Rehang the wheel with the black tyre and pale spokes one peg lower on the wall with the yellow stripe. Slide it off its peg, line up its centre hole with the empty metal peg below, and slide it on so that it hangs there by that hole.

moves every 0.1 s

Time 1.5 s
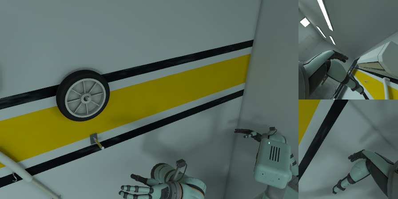C528 R630716554401491486484525596081t513490603i518589604m503590605e703769496 L485634382404487527519541589081t513510603i518411604m503411605e512690448

R500498498 L500499498t500499500
L499499502498499500500t500494501i500506501m500506500
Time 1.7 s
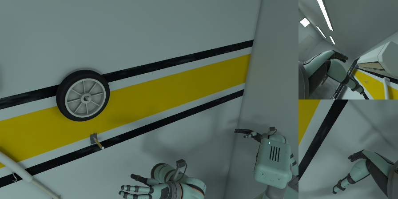C528 R631716554401491486484525595081t513490603i518589604m503590605e703769496 L485634383404487526519541589081t513510603i518411604m503411605e512690448

L497499509495498500500t500489501i500511501m500512500
L494499518491496501500t500486501i500512501m500512500
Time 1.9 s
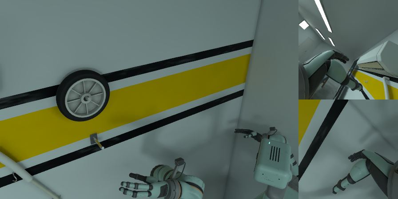C528 R631715554401491486484525596081t513490603i518589604m503590605e703769496 L485634385404488525517546587072t513503604i518419606m503418605e512693449

L492499528486493503500t500494500i500510500m500511500
L489500538482490505500t500496500i500504500m500505500
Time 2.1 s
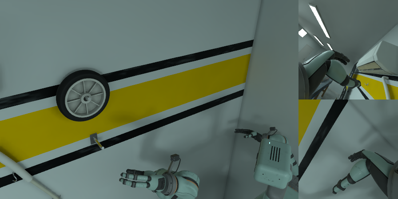C528 R631716554401491486484525596081t513490603i518589604m503590605e703769496 L483634393403489520510556582061t513498605i518425606m503424605e509702450

L486500546479488507500i500499500m500501500e479566486
L484501550476487510500t500488500i500505500m500503500e478569475
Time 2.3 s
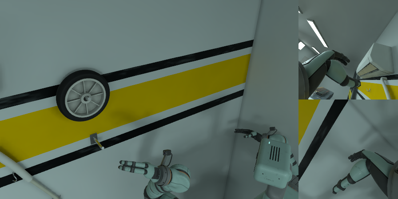C528 R631716554401491486484525595081t513490603i518589604m503590605e703769496 L480634404402486512499570572060t513497605i518424606m503425605e505716447

L483502550475487512500t500498500i500502500m500502500e481564468
L484503549475489513500t500491500i500506500m500504500e482554461
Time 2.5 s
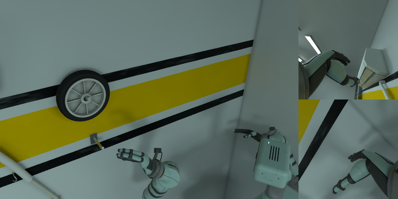C528 R630716554401491486484525595081t513490603i518589604m503590605e704769496 L476635415403479506485581556052t513492605i518428606m504427605e501731441

L486502548475490514500t500503500i500499500m500501500
L486503545474492514500t500503500m500499500
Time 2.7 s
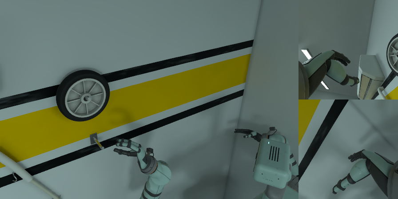C528 R630715554401491486484525595081t513490603i518589604m503590605e704769495 L473635426405470503473588538050t513491605i518428606m504428605e497740432

L487504542472493513500
L488503538472493511500m500499500
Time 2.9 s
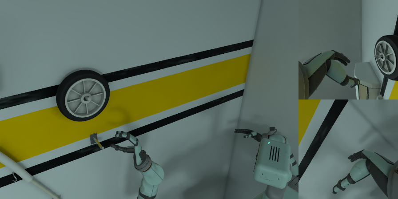C528 R630715554401491486484525595081t513490603i518589604m503590605e704769495 L470636435408462505463591517055t513494605i518427606m504427605e494745422

L488503533471493510500e482496448
L489502528471492508500e481486443
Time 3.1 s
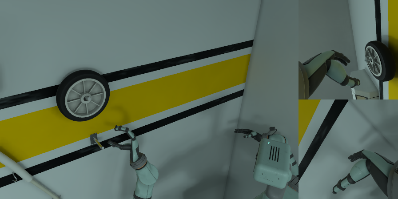C528 R630715554401491486484525595081t513490603i518589604m503590605e704769496 L468637443410457509457590495055t513494605i518427606m504427605e490744412

L491502523471492506500
L492502518471491505500
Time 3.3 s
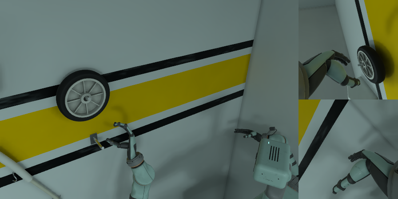C528 R630715554401491486484525595081t513490603i518589604m503590605e704769495 L465638448411456512454585473055t513494605i518427606m504427605e486740400

L493501515471489504500
L494500513471488503500
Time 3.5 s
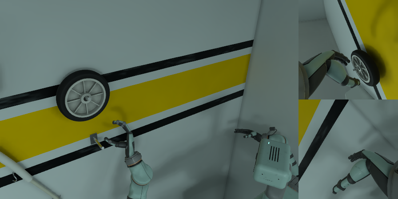C528 R630715554401491486484525596081t513490603i518589604m503590605e703769495 L464639452411456514455575451055t513494605i518427606m504427605e485732389

L495500510472487503500
L496500508473486503500
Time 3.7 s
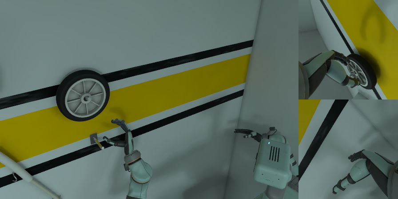C528 R630715554401491486484525596081t513490603i518589604m503590605e703769496 L462640455411457514460562433055t513494605i518427606m504427605e485722379

L497500506473485503500
L496500504473484502500
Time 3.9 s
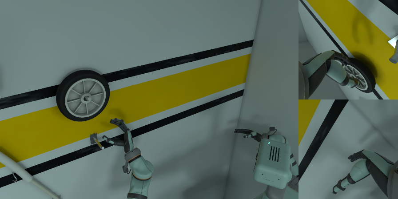C528 R630715554401491486484525596081t513490603i518589604m503590605e703769496 L461641456410457512467546417055t513494605i518427606m504427605e487711372

L496499501475483502500
L496499499476482503500
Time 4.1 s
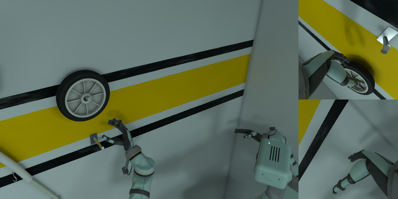C528 R630715554401491486484525596081t513490603i518589604m503590605e703769496 L460641457410457508478529407055t513494605i518427606m504427605e490702368

L496500499476482503500
L495500499476482503500
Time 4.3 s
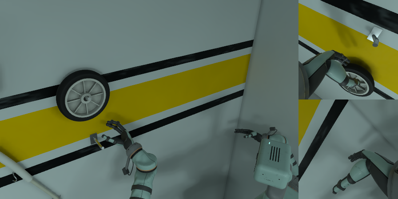C528 R630715554401491486484525596081t513490603i518589604m503590605e703769496 L459642457410456503491511401055t513494605i518427606m504427605e490699369

L496501499477483503500
L497501498481484503500
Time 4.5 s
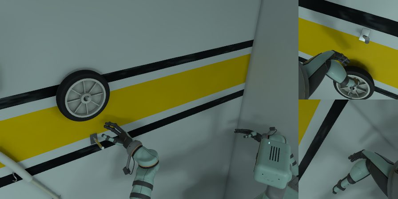C528 R630715554401491486484525596081t513490603i518589604m503590605e703769496 L458642456411454499504494400055t513494605i518427606m504427605e490697372

L498500497484486503500
L498500497488489503500
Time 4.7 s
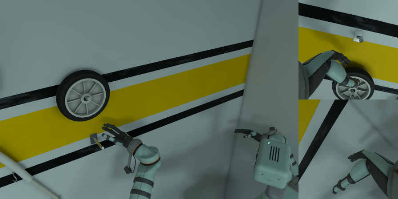C528 R630716554401491486484525596081t513490603i518589604m503590605e703769496 L457643456413451496514483403055t513494605i518427606m504427605e489697375

L499499497491492502500
L500499498495495501500
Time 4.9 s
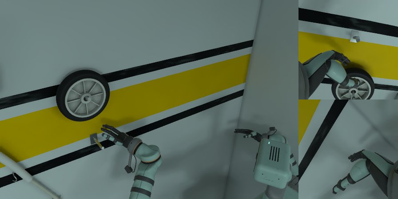C528 R630716554401491486484525596081t513490603i518589604m503590605e703769496 L457643456414450494520477405055t513494605i518427606m504427605e488696377

hold
L500499498500500500500
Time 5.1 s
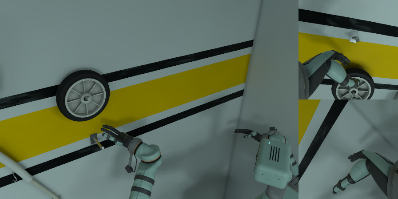C528 R630716554401491486484525596081t513490603i518589604m503590605e704769496 L457643456414449494521477405055t513494605i518427606m504427605e488696378

hold
L501498498
hold
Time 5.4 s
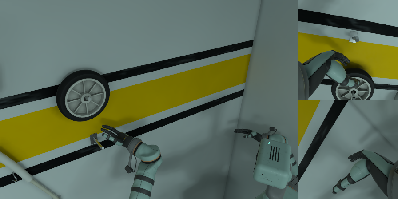C528 R630715554401491486484525596081t513490603i518589604m503590605e703769496 L457643456414450494520476405055t513494605i518427606m504427605e488696377

hold
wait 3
L501497498
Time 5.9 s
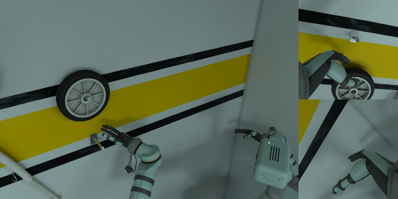C528 R630715554401491486484525595081t513490603i518589604m503590605e703769496 L457643456414450494520477405055t513494605i518427606m504427605e488696377

L501497497
hold
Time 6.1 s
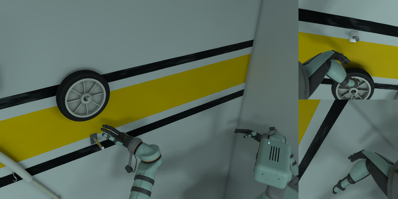C528 R630715554401491486484525595081t513490603i518589604m503590605e703769496 L457642455414450494520477405055t513494605i518427606m504427605e488696377

hold
hold
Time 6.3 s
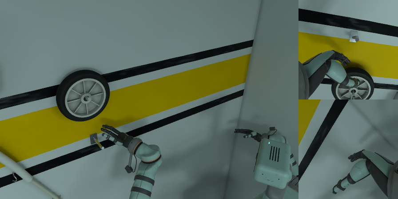C528 R630715554401491486484525596081t513490603i518589604m503590605e703769496 L457642455414450494520477405055t513494605i518427606m504427605e488696377

L497498504
L493497510500499501500
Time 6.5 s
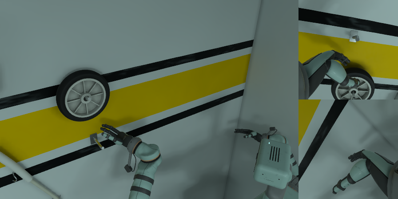C528 R630715554401491486484525596081t513490603i518589604m503590605e703769496 L456642457414449494520477405055t513494605i518427606m504427605e488696378

L487495515501498501500
L482492519502497501500
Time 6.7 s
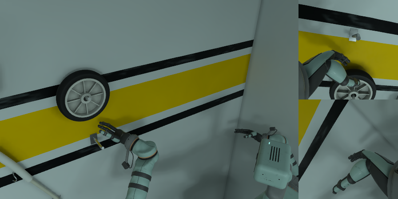C528 R630715554401491486484525596081t513490603i518589604m503590605e703769496 L452641460414449492522478405055t513494605i518427606m504427605e487697383

L480490519502496502500
L481490515502496502500
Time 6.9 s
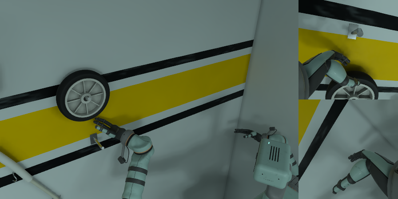C528 R630716554401491486484525595081t513490603i518589604m503590605e703769496 L447639465415448488526479406055t513494605i518427606m504427605e486698390

L484489506
L488487499501499501500
